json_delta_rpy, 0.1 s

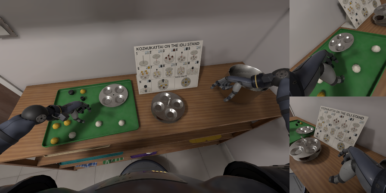R 463 -419 153, -19 46 -87, 92 38 0, 52, tips 15 1 125, 15 92 126, 6 44 74, -10 40 66, -21 39 60. L 416 297 68, -7 -22 -97, -95 31 0, 31, tips 15 -15 124, 15 -79 125, 6 -43 75, -10 -40 66, -21 -39 59. Base. Head -3 55. Camera 122 -4 642, 57 -3 -82, -6 -100 0

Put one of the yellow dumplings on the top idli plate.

{"left": {"position": {"x": -3.9, "y": 22.0, "z": -1.4}, "rotation": {"roll": 1.9, "pitch": -0.5, "yaw": -0.9}}}
